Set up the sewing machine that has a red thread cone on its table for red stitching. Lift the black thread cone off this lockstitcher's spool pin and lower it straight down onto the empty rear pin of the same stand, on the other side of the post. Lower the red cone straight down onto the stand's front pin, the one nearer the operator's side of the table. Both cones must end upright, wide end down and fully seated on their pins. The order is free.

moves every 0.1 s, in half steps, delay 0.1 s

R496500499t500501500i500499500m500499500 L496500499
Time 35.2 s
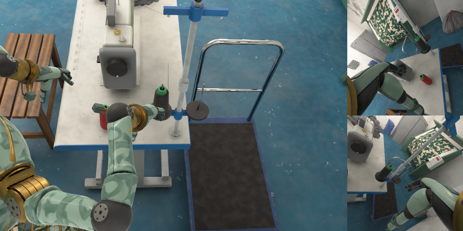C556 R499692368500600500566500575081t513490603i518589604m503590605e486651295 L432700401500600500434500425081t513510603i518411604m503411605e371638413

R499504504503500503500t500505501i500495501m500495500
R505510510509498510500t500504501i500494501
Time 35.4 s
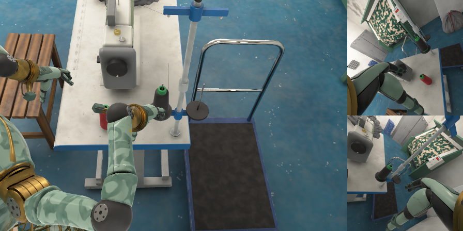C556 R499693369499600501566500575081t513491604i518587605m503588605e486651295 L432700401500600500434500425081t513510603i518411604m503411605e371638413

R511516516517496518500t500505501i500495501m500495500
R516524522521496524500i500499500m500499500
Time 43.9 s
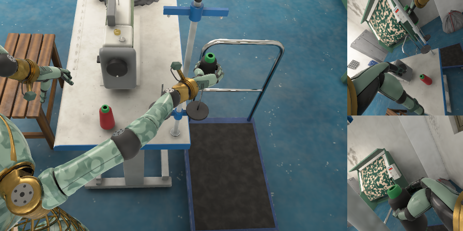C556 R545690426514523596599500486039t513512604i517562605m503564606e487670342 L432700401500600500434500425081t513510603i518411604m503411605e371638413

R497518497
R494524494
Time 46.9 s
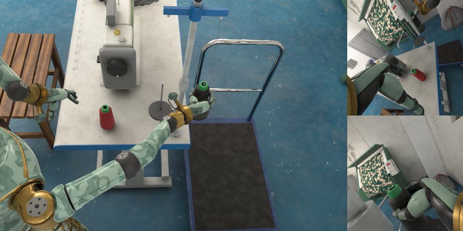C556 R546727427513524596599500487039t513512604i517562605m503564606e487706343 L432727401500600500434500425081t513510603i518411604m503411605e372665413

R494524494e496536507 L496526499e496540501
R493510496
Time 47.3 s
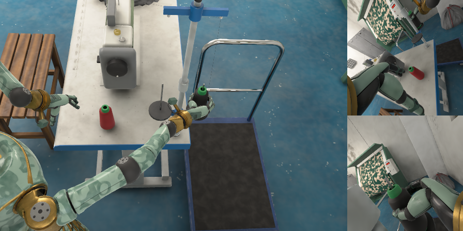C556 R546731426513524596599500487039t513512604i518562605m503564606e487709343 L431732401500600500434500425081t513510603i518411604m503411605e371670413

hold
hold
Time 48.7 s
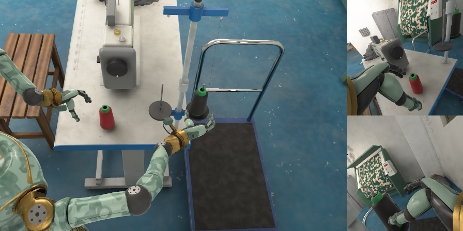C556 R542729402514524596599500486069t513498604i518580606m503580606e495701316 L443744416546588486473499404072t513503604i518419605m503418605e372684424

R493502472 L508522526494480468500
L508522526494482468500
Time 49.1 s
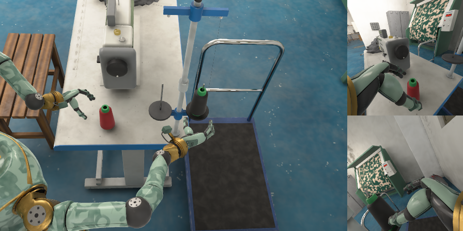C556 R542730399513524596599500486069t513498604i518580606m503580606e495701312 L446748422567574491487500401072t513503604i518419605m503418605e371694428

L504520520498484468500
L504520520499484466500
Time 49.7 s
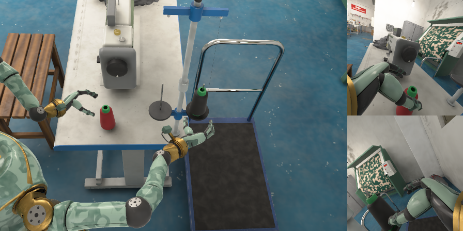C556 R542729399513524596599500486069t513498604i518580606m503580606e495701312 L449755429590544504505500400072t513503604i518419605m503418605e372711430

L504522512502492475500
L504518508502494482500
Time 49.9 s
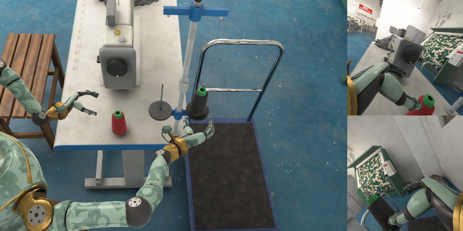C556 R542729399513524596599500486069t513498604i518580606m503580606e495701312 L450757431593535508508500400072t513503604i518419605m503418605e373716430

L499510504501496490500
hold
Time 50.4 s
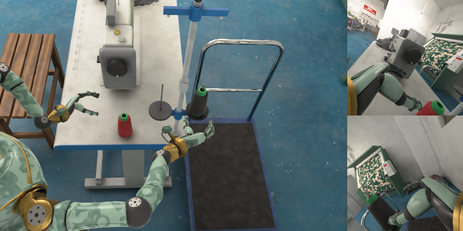C556 R542729399513524596599500486069t513498604i518580606m503580606e495701312 L450758431595531510510500400072t513503604i518419605m503418605e374718430

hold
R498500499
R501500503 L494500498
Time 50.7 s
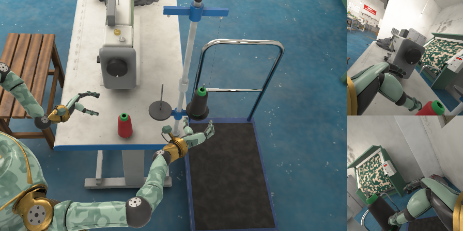C556 R542730399513524596599500486069t513498604i518580606m503580606e495701312 L450758431595531510510500400072t513503604i518419605m503418605e374718430

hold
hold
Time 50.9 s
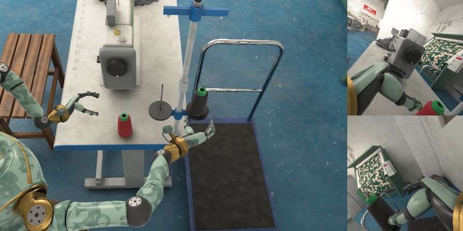C556 R542730399513524596599500486069t513498604i518580606m503580606e495701313 L450758431595531510510500400072t513503604i518419605m503418605e374718430

hold
L518496489501502498500
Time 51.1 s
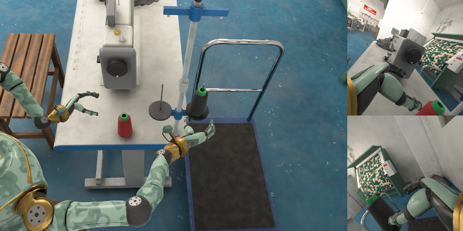C556 R542730399513524596599500486069t513498604i518580606m503580606e495701313 L450758431595531510510500400072t513503604i518419605m503418605e374718430

L543494479499506497500
L563494471501510498500
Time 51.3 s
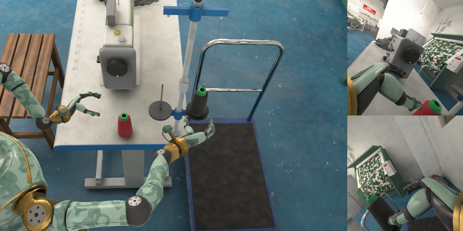C556 R542729399513524596599500486069t513498604i518580606m503580606e495701313 L454757429595530508508500400072t513503604i518419605m503418605e378718429

L570492467500510500500e558506486
L558498473499508502500e547506486
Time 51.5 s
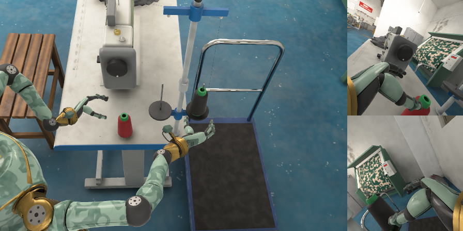C556 R542730399513524596599500486069t513498604i518580606m503580606e495701313 L463757426595530504504500400072t513503604i518419605m503418605e385719428

L540506482499506502500e534508488
L518504491500504500500
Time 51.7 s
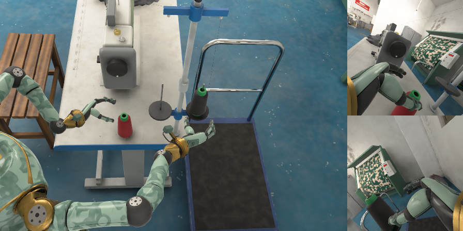C556 R543730399513524596599500486069t513498604i518580606m503580606e495701312 L468758424595531502502500400072t513503604i518419605m503418605e388720426

hold
L496500501
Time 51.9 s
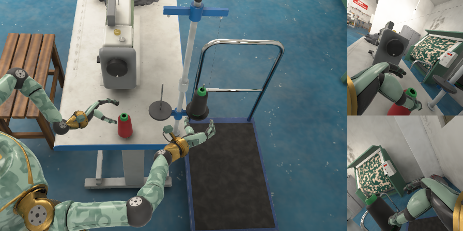C556 R542730399513524596599500486069t513498604i518580606m503580606e495701312 L468758423595531501501500400072t513503604i518419605m503418605e389720426

hold
L498504499t500496500i500504500m500504500
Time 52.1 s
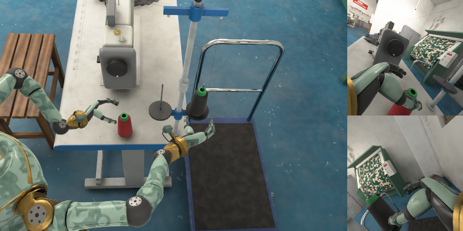C556 R542730399513524596599500486069t513498604i518580606m503580606e495701313 L468758423595530501501500400072t513503604i518419605m503418605e389720426

L509524499t500495500i500505500m500505500
L520546498t500495500m500505500
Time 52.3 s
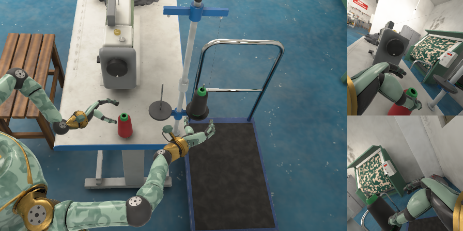C556 R542730399513524596599500486069t513498604i518580606m503580606e495701313 L469760423595530501501500400065t513499605i518422605m503421605e390722425

L523558499t500495500i500505500m500505500
L523558499t500495500i500505500m500505500
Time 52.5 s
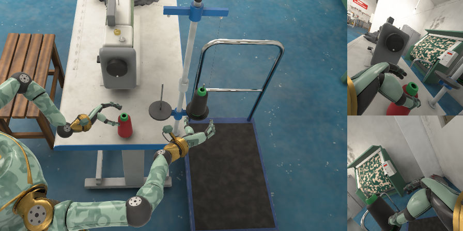C556 R542730399513524596599500486069t513498604i518580606m503580606e495701313 L473766423595530501501500400060t513497605i518424605m504424605e393726423

L517546499t500495500i500505500m500505500
L510530501t500495500i500505500m500505500
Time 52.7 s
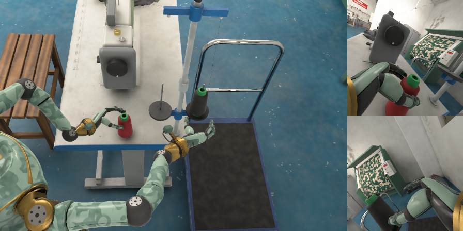C556 R542730399513524596599500486069t513498604i518580606m503580606e495701313 L475772423595530501501500400054t513494605i518428605m504427605e396729421

L502514501t500496500i500505500m500505500
Lt500496500i500505500m500505500
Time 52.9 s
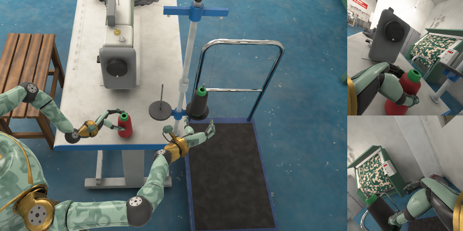C556 R542730399513524596599500486069t513498604i518580606m503580606e495701312 L476774424595530501501500400048t513491605i518431605m504430605e396730420

Lt500496500i500505500m500505500
Lt500496500i500505500m500505500
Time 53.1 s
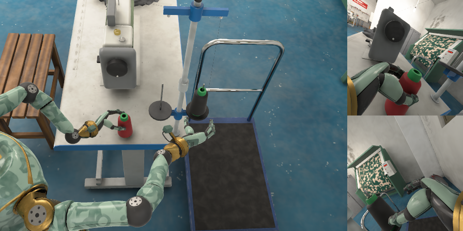C556 R542730399513524596599500486069t513498604i518580606m503580606e495701312 L476774424595530501501500400044t513489605i518433605m504433605e396730420

Lt500496500i500505500m500505500
Lt500495500i500503500m500501500
Lt500486498i500507499m500503499
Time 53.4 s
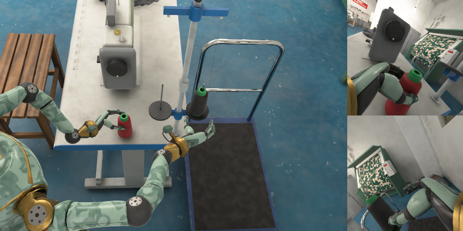C556 R542730399513524596599500486069t513498604i518580606m503580606e495701312 L476774423595531501501500400041t513488605i518436606m504434606e396730420

Lt501478495i500512497m500505498
L498498499t501478495i500513497m500507498
L498486499t502477495i499516497m500509498
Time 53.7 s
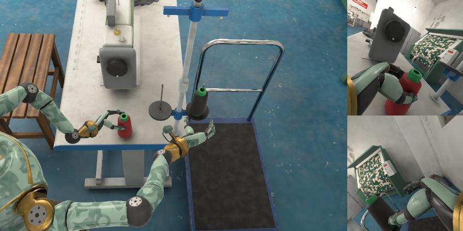C556 R542730399513524596599500486069t513498604i518580606m503580606e495701312 L476774423595531501501500400039t513487604i518436605m503434605e396730420

L498472499
L500454500500496500500
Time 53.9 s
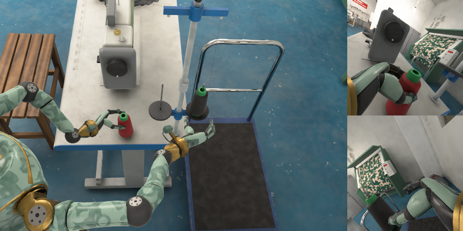C556 R542730399513524596599500486069t513498604i518580606m503580606e495701312 L476771424595531501501500400039t513487604i517436605m503435605e396729421

L504434501500492500500i500515497
L510416501500488500500
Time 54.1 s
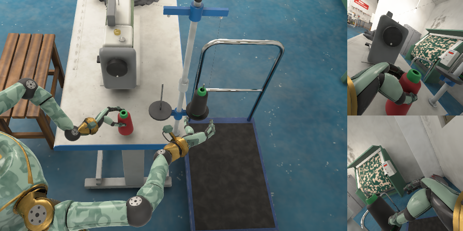C556 R542730399513524596599500486069t513498604i518580606m503580606e495701312 L477764424595531504504500400039t513487604i517436606m503435605e396724422

L514404503500484500500
L516398503501482498500
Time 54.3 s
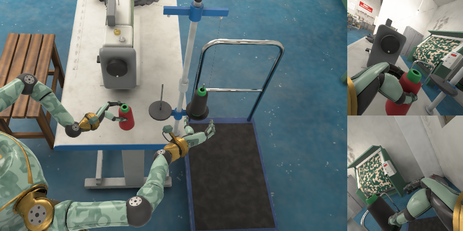C556 R542730399513524596599500486069t513498604i518580606m503580606e495701312 L479754424595531510510500401039t513487604i518436606m503435605e398719422

L518398504503484499500e522454491
L519398506503486499500e518456491
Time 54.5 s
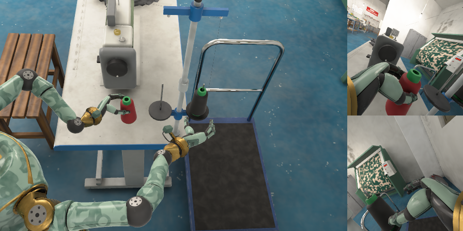C556 R542730399513524596599500486069t513498604i518580606m503580606e495701312 L481742425594531516517500401039t513487604i518436606m503435605e400713421

L519398506501488498500
L519398506500492500500
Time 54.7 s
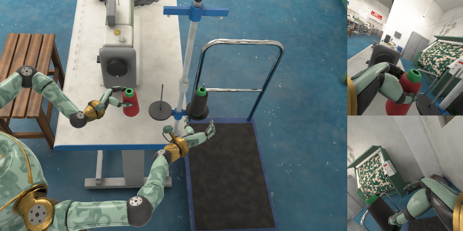C556 R542730399513524596599500486069t513498604i518580606m503580606e495701313 L483731426593531520521500402039t513487604i518436606m503435605e402707420

L520398505500496500500
L521400505501500498500
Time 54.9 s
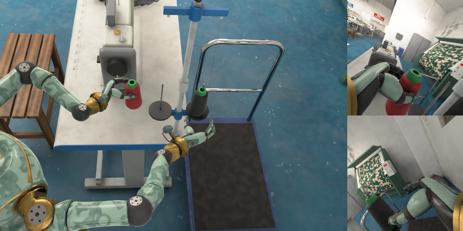C556 R542730399513524596599500486069t513498604i518580606m503580606e495701313 L486720427592532522523500403039t513487604i518436606m503435605e403701419

L526400505501504498500
L530402504501508498500
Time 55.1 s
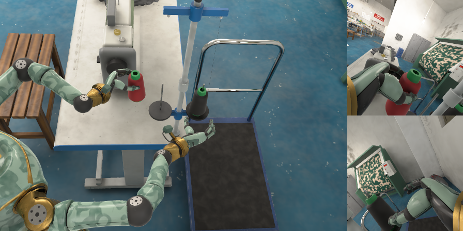C556 R542730399513524596599500486069t513498604i518580606m503580606e495701313 L489709427593532521522500402039t513487604i518436606m503435605e404696417

L536406500501514498500e515474475
L545414498501522498500
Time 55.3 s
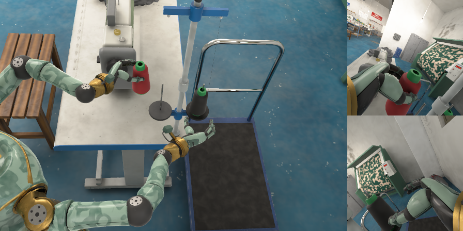C556 R542730399513524596599500486069t513498604i518580606m503580606e495701313 L494699427594532516517500401039t513487604i518436606m503435605e405692414

L553428499501528498500
L554454497503530499500
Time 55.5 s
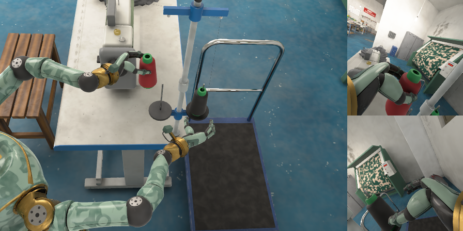C556 R542730399513524596599500486069t513498604i518580606m503580606e495701313 L500691427595532506506499400039t513487604i518436606m503435605e407690411

L548480495503528499500
L534500494501522498500
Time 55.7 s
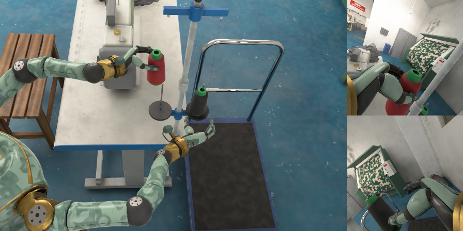C556 R542730399513524596599500486069t513498604i518580606m503580606e495701313 L507688426595532496496500400039t513487604i518436606m503435605e410690408

L518508496501514498500
L504510499
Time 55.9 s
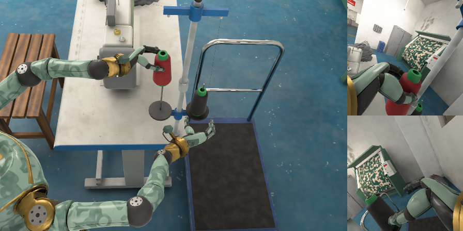C556 R542730399513524596599500486069t513498604i518580606m503580606e495701313 L510689425594531490490500401039t513487604i518436606m503435605e411691407

hold
hold
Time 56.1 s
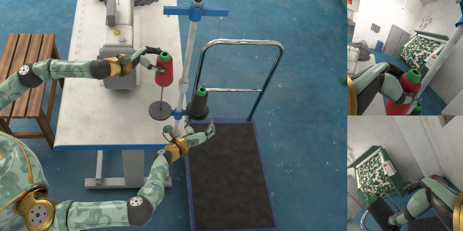C556 R542730399513524596599500486069t513498604i518580606m503580606e495701312 L510689425594531490489500401039t513487604i518436606m503435605e412692407

hold
L492500497
hold
L491502497
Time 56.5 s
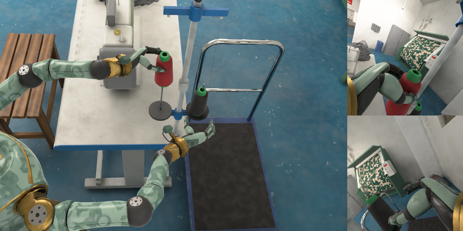C556 R542730399513524596599500486069t513498604i518580606m503580606e495701312 L510689425595531490489500401039t513487604i518436606m503435605e412692406

L489502496
hold
